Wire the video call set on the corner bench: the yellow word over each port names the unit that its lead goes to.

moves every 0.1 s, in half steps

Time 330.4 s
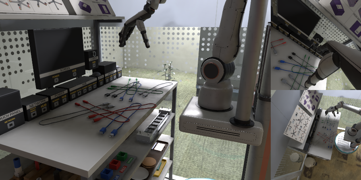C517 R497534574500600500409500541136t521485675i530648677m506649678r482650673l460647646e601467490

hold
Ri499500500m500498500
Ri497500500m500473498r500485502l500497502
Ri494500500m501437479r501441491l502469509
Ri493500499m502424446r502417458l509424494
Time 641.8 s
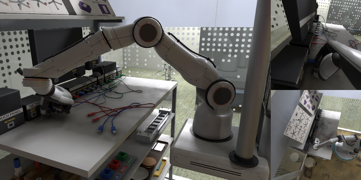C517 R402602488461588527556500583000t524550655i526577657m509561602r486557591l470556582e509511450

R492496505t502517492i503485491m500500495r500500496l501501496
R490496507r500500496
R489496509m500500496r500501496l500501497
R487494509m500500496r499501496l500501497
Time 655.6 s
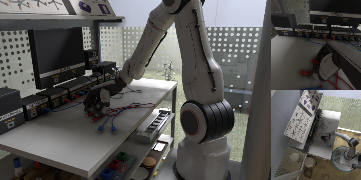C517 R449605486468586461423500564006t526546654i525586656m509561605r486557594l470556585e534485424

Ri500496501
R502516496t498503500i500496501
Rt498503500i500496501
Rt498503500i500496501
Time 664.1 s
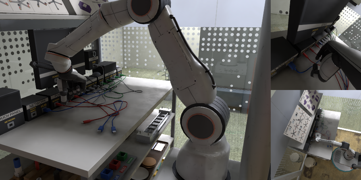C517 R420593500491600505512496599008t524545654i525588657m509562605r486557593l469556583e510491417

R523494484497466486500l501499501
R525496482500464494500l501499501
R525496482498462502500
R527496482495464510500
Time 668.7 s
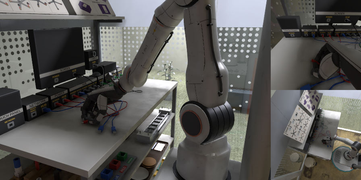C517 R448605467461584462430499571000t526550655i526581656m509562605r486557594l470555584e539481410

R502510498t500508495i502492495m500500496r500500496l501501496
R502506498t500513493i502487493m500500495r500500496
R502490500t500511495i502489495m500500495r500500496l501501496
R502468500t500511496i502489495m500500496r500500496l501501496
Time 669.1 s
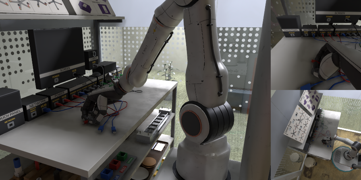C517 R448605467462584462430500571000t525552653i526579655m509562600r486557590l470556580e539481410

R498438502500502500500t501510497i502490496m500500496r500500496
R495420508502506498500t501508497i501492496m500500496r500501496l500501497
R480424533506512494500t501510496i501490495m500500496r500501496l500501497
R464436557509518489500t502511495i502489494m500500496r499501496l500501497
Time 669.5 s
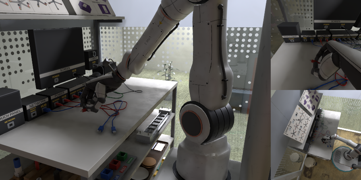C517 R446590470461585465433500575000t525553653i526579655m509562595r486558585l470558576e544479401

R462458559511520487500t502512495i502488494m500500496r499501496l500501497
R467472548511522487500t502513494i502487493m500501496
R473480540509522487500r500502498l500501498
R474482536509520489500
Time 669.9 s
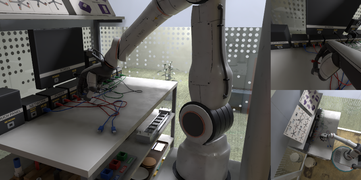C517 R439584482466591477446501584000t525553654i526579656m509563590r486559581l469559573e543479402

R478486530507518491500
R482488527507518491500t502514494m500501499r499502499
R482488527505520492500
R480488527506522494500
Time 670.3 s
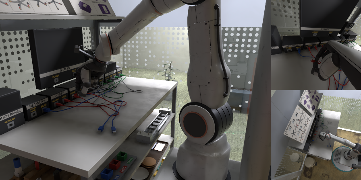C517 R436581488469594484456501590000t525553654i526579656m509564589r486561580l469559572e540480404

R480488529504524494500
R480486531504528494500
R477484538502534496500
R475482542502538500500
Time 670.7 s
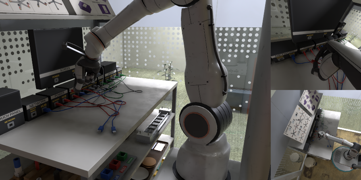C517 R430578496471595493478501598000t525553654i526579656m509564589r485561580l469559572e534481407

R475484542502538504500
R477486538501536508500
R476486536501536514500
R476488534501534516500
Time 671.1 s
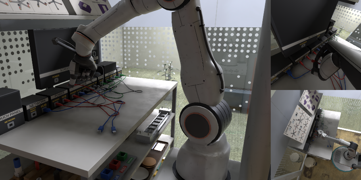C517 R424575506464593502505500600000t525553654i526579656m509564589r485561580l469559572e528483411

R472490532503532518500
R468492530505532520500
R462494527506532522500
R459498521505524518500
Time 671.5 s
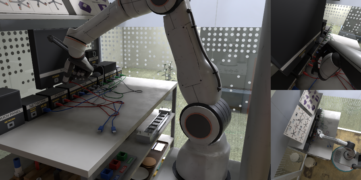C517 R417573513453587514529500596000t525553654i526579656m509564589r485561580l469559572e521486414

R459498519505516512500
R473498512502508506500
R488498505502504504500
hold
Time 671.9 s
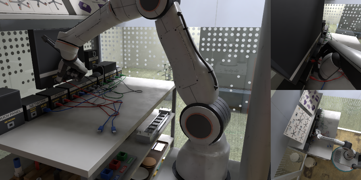C517 R410573516450584520536500593000t525553654i526579656m509564589r485561580l469559572e516488417

Rt503509496i502491495r500500499
Rt502505498i501494498
hold
hold
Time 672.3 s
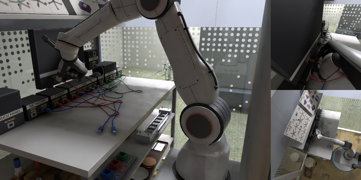C517 R410573516449584520536500593000t526552654i526579656m509564589r485561579l469559572e516488417

R498500502495504490500
R492500503493510480500
R488502501493508484500t501507497i501493496
R492502501t502509496i502492495
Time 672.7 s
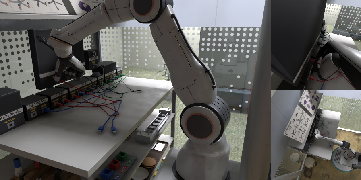C517 R409573517457588519541500591000t526552654i526579656m509564588r485561579l469559572e510491419

R494498504t502510495i502490494
R492496505t501507497i501494497
Rt501506497
hold
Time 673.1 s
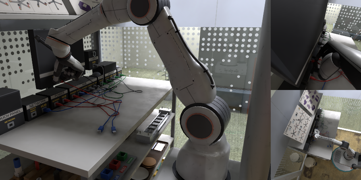C517 R408574518458589518541501591000t526552654i526579656m509564588r485561579l469559572e509492420

Rt501507497
Rt502509496i502492496
Rt502510495i502490495
R496496500500502500500t503517491i503484490m500500502r500500501l500500501
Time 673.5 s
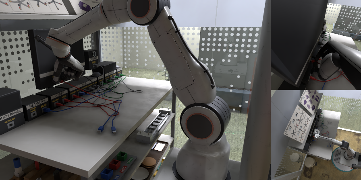C517 R408574518458589518541501591000t526552654i526579656m509564588r485561579l469559572e509492420

R492494501500506500500t504526485i505476484
R492494499502508506500t505527484i506475483m500500501
R494498500507508514500t505528484i506474483r500500499
R494500500509506519500m500500499
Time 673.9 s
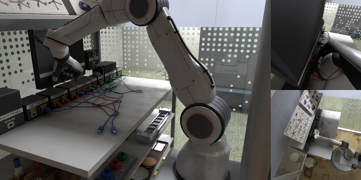C517 R407574518456587522546501589000t525553654i526579656m509564590r486561580l468559573e508492420

R492500501509504519500i506474482
R490496505502502506500
R488490507493502484500
R488488505491500481500t504528484i506473482l501500500
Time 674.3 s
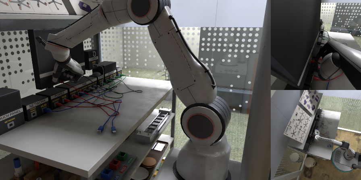C517 R406574518454585524548501588000t524553654i526579657m509564589r486561580l468559573e508493419

R488492503
R490494505500500500500
R490494505
R488494505502498502500
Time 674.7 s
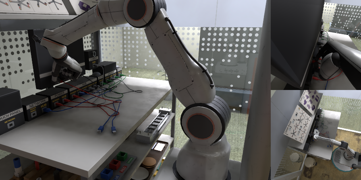C517 R406573518457588523549501587000t522554654i526579657m509564589r486561580l469559572e506494420

hold
R490496503
hold
hold
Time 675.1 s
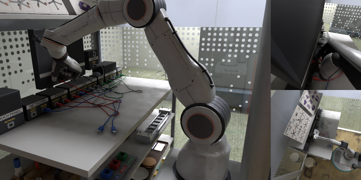C517 R405573518457587523548501588000t521554654i526579657m509564589r486561580l469559572e506494420

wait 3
R494494500
R492494501
R492492501
hold
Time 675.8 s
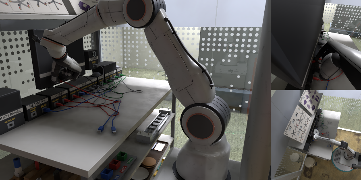C517 R405573518457587523548501588000t521554654i526580657m509564589r486561580l469559572e506494421

R490492503
hold
hold
Rt509527484
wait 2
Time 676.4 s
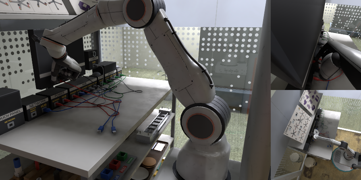C517 R405573519457587523548501588000t521554654i526580657m509564589r486561580l469559572e506494421

R496496500t505514493i503485492
R500500500t499500500i500499500
R502500500t500499500i500501500
R502498498t500498500i500502500
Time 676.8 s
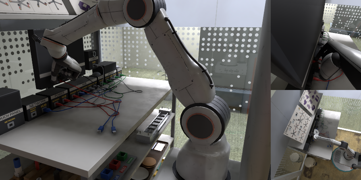C517 R405573519456587523548501588000t521553654i526580658m509564589r486561580l469559572e506494420

R510484495t500498500i500502500
R521468491t500497500i500503500
R543462479498490496500t501492500i499508499m500499506r500499502l501497503
R558470470495478492500t502493500m500499508r500497509l500498504
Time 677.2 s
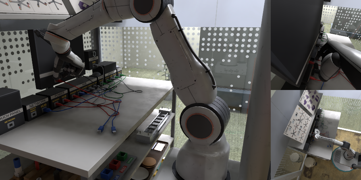C517 R411567515457588520543501590007t522547654i525587657m509563593r486560581l469558574e511490418

R560478464495470490500t502495500m500500508r500499507l501498508
R549486460493466488500t502498500m499500508r500499504
R541492461493464486500m499499507r500500503l501500503
R540494463495462486500m500500503l500500502
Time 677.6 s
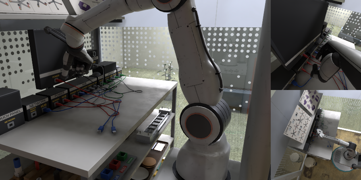C517 R421565506462592506519501598011t524544654i525590657m509562603r486558589l469557580e525484411

R540494463497462488500m500500503r500500503l500500502
R538494463497464488500r500500503l500500502
R534498464497464490500r500500503l501500502
R534502466497462490500m500500501
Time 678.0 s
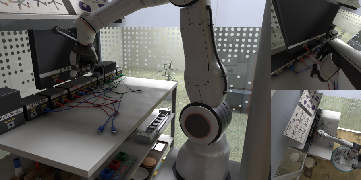C517 R429565498470595495491502600011t524544654i525590657m509562604r486558592l469556583e534481406

R534506468499462490500m500500501r500499502l501499501
R532508468499462492500l500499501
R530512468500462494500
R530516470500462496500
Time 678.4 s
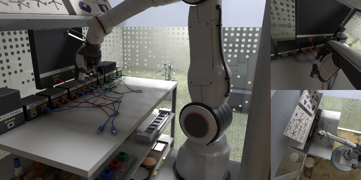C517 R436568490478597488463503593011t524544654i525590657m509562605r486557594l469555584e541480402

R530518470498462498500
R530520470498460498500
R530520470496460498500
R528520470496462500500
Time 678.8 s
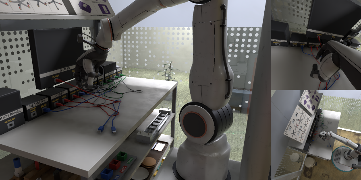C517 R442572483484597481438504578011t524544654i525590657m509562605r486557594l469555584e544479400

R528520472494462502500
R530522470492462503500
R528522470492462503500
R528520468490462505500
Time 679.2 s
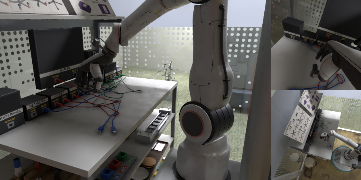C517 R448577476488596474418505557011t524544654i525590657m509562605r486557594l469555584e544479401

R528520468488462505500
R528522470488462503500
R530526470486464503500
R530526468484464503500
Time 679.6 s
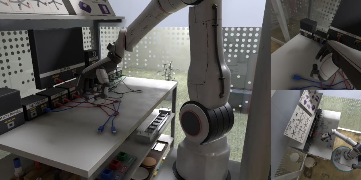C517 R454581469493593464406505532011t524544654i525590657m509562605r486557594l469555584e542480405

R530530468484464501500
R528536468484464499500
R528542466482464499500
R530546466482466497500
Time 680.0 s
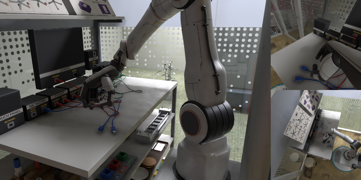C517 R460589462503589454400506505011t524544654i525590657m509562605r486557594l469555584e537482415

R528546470486470497500
R524542474488478497500
R515528483492488499500
hold
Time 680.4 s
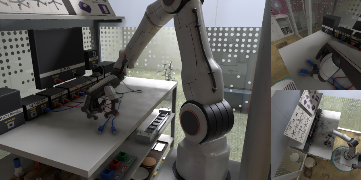C517 R465596457510585449401507492011t524544654i525590657m509562605r486557594l469555584e533485422

hold
hold
R505510490
R509520483
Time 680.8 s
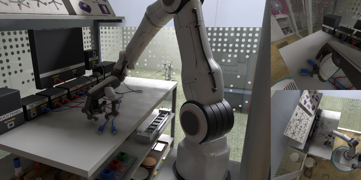C517 R465597456511585449401507492011t524544654i525590657m509562605r486557594l469555584e533485422

R509528485500498500500
R505530492
R502526496
R502520498
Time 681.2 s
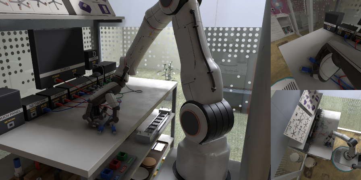C517 R466604454511585449401507491011t524544654i525590657m509562605r486557594l469555584e532485424

R499510492
R499504486502500500500
R499504480
R500504478
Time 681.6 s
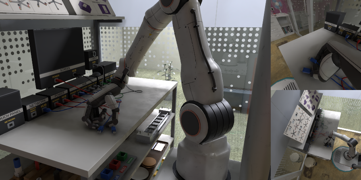C517 R465605452511586449401507491010t524544654i525588655m509562605r486557594l469555584e532485423

R501506484
R501508492i499502502
hold
Rt501500500i499503503
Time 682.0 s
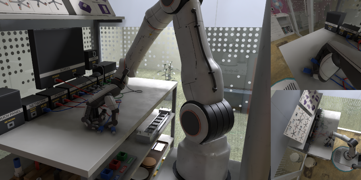C517 R465605451510586449401507491010t524544654i525588655m509562605r486557594l469555584e532485422

hold
Ri499504504
Rt500500501
R503508492500506498500i498505504
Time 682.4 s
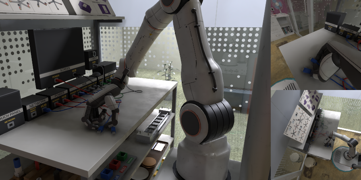C517 R465605451510586449401506491010t525544654i525587655m509562605r486557594l469555584e532485422

R503508488500512496500
R503506488500510496500i498506504
Rt500500499i498506504
Ri498506504
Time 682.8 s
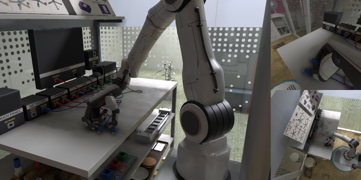C517 R465605450507586449400507498010t525544655i525588656m509562605r486557594l469555584e534484420

Ri498507504
Rt500502500i499503503
Rt500505500i500497501
Ri501496501
Rt500504500i501496500
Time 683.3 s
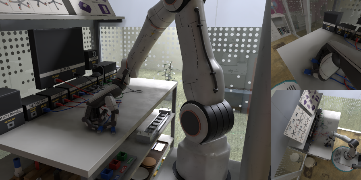C517 R465605450507586449400507498004t525548654i526585656m509562605r486557594l469555584e534484420

R504508496500500498500i500496501
Rt500502499i500498499m500500499r500500499l501500499
Rt501507496i501493497m500500496r500500496l501501497
Rt502513494i502488494m500500495l501501496
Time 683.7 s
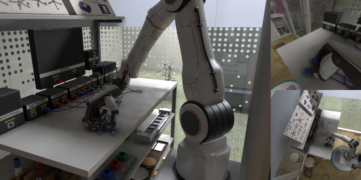C517 R465605450507586449400507498001t525550653i526583655m509562602r486557591l470556582e534484420

R504504496t502513494i502487494m500500495r500500496l501501496
R504490496t501512495m500500496r500500496l501501496
R504472498m500500496r500500496
R500452500504510500500t501509497i501490496m500500496r500501496l500501497
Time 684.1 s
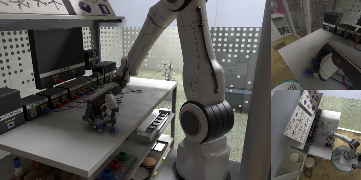C517 R465602449508586449400508498001t524550653i526583655m509562597r486557587l470557578e535483418

R498438500510522499500t501504499i501495498m500500496r500501496l500501497
R488440503514530501500t501505498i501494497m500500496r500501496l500501497
R474454508514532499500t501507497i501492496m500500496r499501496l500501497
R463474511514532497500t501509496i501491495m500501496l500501497
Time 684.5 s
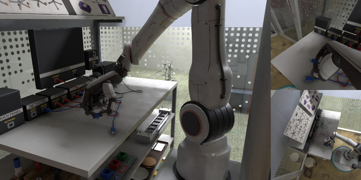C517 R461590451497590457403508522001t524550653i526582656m509562591r486558581l469559574e543480403

R459488513514534499500t502510496i502490495r499502498
R457494513514534499500t502512495i502488494m500502498
R459498513514534497500m500501499r500502499
R459500513512536497500t502514494i503486493r500502499
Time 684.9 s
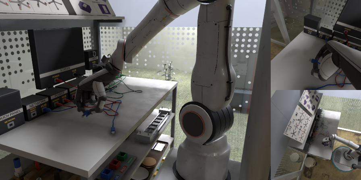C517 R451590455490594467412507546002t524550653i526582656m509564589r486560580l469559572e547479397

R461500513512536497500
R463498513510534497500
R465498510510532497500
R466498508508530499500
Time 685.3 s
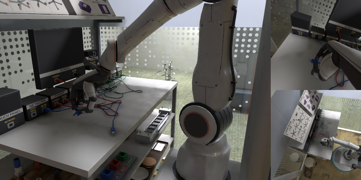C517 R443590458485596475426506567001t524550653i527582656m509564589r486561579l469559572e549479395

R468498508506528500500
R472500508504524500500
R472500508504524500500
R474500506504526500500
